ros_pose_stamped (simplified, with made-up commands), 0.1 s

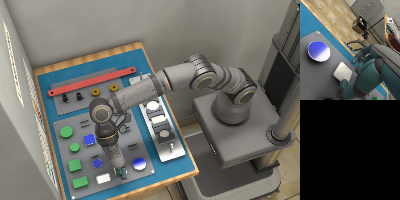R 541 153 843, 0 0 -100, 0 100 0, 25, tips 13 13 90, 13 66 91, 5 36 62. Base. Camera 614 655 1980, -18 -52 -83, -94 33 0
pose: {position: {x: 0.5413, y: 0.1531, z: 0.8432}, orientation: {x: 0.001, y: 1.000, z: -0.002, w: 0.000}}
gripper: {position: 0.0253}
thumb: {thumb_x: 0.0132, thumb_y: 0.0132, thumb_z: 0.0901}
index: {index_x: 0.0135, index_y: 0.0658, index_z: 0.0912}
middle: {middle_x: 0.0054, middle_y: 0.0363, middle_z: 0.0622}
base: {forward: 0.0000, left: 0.0000, turn_left: 0.000}

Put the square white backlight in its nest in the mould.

pose: {position: {x: 0.5407, y: 0.1528, z: 0.8336}, orientation: {x: 0.001, y: 1.000, z: -0.006, w: 0.006}}
thumb: {thumb_x: 0.0131, thumb_y: 0.0133, thumb_z: 0.0901}
index: {index_x: 0.0135, index_y: 0.0662, index_z: 0.0913}
middle: {middle_x: 0.0054, middle_y: 0.0365, middle_z: 0.0617}
base: {forward: 0.0001, left: -0.0002, turn_left: 0.000}
